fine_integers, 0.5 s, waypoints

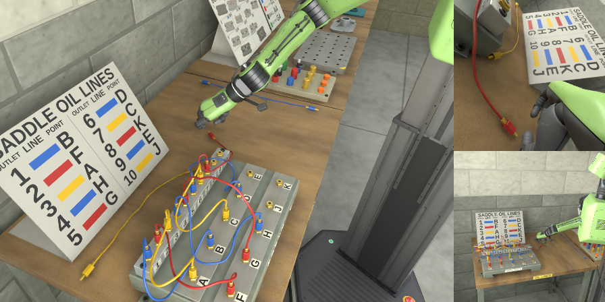R 343 -521 41, -6 -43 -90, 98 -20 3, 14, tips 17 27 107, 17 68 108, 7 44 74, -10 41 67. Base. Camera 906 168 706, -52 -55 -65, -74 67 3
34315,-52117,4146,21697,17700,-4702,1428,1691,2653,10661,1715,6787,10753,654,4375,7440,-1016,4057,6653,0,0,0

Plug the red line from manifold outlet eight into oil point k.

34164,-51391,-383,21645,18136,-4739,1452,1669,2609,10690,1711,6773,10755,654,4377,7452,-1018,4057,6643,0,0,0
